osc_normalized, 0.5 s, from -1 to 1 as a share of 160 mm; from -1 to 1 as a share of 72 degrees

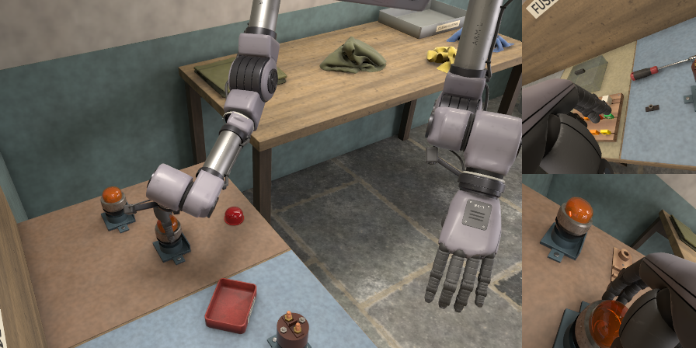R 457 -309 73, 0 0 -100, -75 -66 0, 56, tips 11 10 124, 24 81 125, 5 82 126, -12 43 56, -28 40 51. L 497 277 249, 0 0 -100, -100 0 0, 96, tips 15 12 123, 26 -105 124, 5 -106 125, -16 -106 122, -40 -102 103. Base. Camera 1069 230 819, -72 -35 -60, -43 90 0

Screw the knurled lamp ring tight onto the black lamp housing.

[0.002, -0.002, 0.212, 0.000, 0.000, 0.170, -0.40, 0.020, -0.038, 0.000, 0.007, 0.043, 0.001, 0.000, 0.032, 0.000, 0.000, -0.020, 0.052, 0.000, -0.010, 0.035, 0.000, 0.000, 0.000, 0.000, 0.000, 0.000, -1.00, 0.000, 0.000, 0.000, 0.000, 0.000, 0.000, 0.000, 0.000, 0.000, 0.000, 0.000, 0.000, 0.000, 0.000, 0.000, 0.000, 0.000, 0.000]
